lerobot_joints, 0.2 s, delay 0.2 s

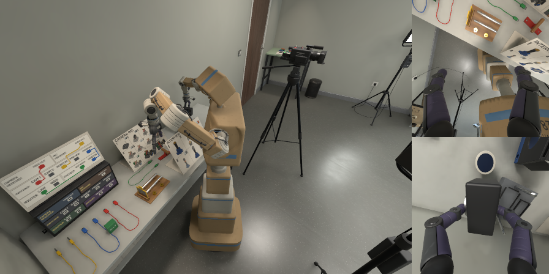R joints 90 61 -116 30 -76 22 -13, 323 -680 1022, 0 0 -100, 27 96 0, 52, tips 0 -34 146, 0 35 146. L joints 142 18 -113 94 -84 48 -111, 363 189 1313, 0 0 -100, 0 -100 0, 126, tips 0 75 146, 0 -74 147. Torso joints 659. Base. Camera 43 1012 2033, 4 -78 -63, -100 -5 0
{"right_j1.pos": 89.7, "right_j2.pos": 61.0, "right_j3.pos": -115.6, "right_j4.pos": 29.8, "right_j5.pos": -76.0, "right_j6.pos": 22.0, "right_j7.pos": -12.7, "right_grip.pos": 42, "right_thumb_x.pos": 0.0, "right_thumb_y.pos": -34.2, "right_thumb_z.pos": 145.5, "right_index_x.pos": 0.0, "right_index_y.pos": 34.8, "right_index_z.pos": 146.3, "left_j1.pos": 141.9, "left_j2.pos": 18.0, "left_j3.pos": -112.7, "left_j4.pos": 94.5, "left_j5.pos": -83.6, "left_j6.pos": 48.0, "left_j7.pos": -110.9, "left_grip.pos": 100, "left_thumb_x.pos": 0.0, "left_thumb_y.pos": 74.5, "left_thumb_z.pos": 146.0, "left_index_x.pos": 0.0, "left_index_y.pos": -74.0, "left_index_z.pos": 146.6, "t1.pos": 658.7, "forward.pos": 0.0, "left.pos": 0.0, "turn_left.pos": 0.0}

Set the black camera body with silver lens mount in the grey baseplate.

{"right_j1.pos": 99.9, "right_j2.pos": 60.9, "right_j3.pos": -116.3, "right_j4.pos": 48.4, "right_j5.pos": -81.2, "right_j6.pos": 11.4, "right_j7.pos": 13.1, "right_grip.pos": 30, "right_thumb_x.pos": 0.0, "right_thumb_y.pos": 2.6, "right_thumb_z.pos": 131.6, "right_index_x.pos": 0.0, "right_index_y.pos": -16.4, "right_index_z.pos": 121.8, "left_j1.pos": 141.8, "left_j2.pos": 18.2, "left_j3.pos": -112.8, "left_j4.pos": 94.6, "left_j5.pos": -83.5, "left_j6.pos": 47.9, "left_j7.pos": -111.0, "left_grip.pos": 100, "left_thumb_x.pos": 0.0, "left_thumb_y.pos": 74.5, "left_thumb_z.pos": 146.0, "left_index_x.pos": 0.0, "left_index_y.pos": -74.0, "left_index_z.pos": 146.6, "t1.pos": 659.3, "forward.pos": 0.0, "left.pos": -0.1, "turn_left.pos": 0.0}
